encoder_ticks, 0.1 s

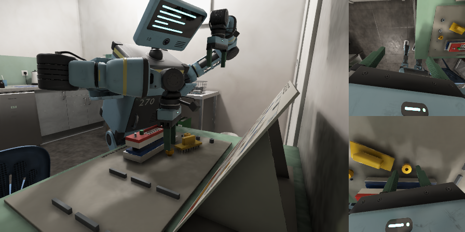R joints 127 49 -98 113 -86 87 -147, 475 -227 52, 0 0 -100, 50 -87 0, 46. L joints 160 41 -87 109 -50 107 -105, 370 177 322, 0 0 -100, 0 -100 0, 110. Torso joints 379. Base. Camera 898 -627 282, -69 69 -23, 70 71 2
3496,2611,938,3328,1073,3034,372,46,3868,2518,1061,3286,1482,3263,850,110,379,0,0,2048

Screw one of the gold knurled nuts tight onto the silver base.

3491,2610,913,3332,1058,3008,376,46,3873,2519,1054,3287,1484,3259,847,110,380,0,0,2048
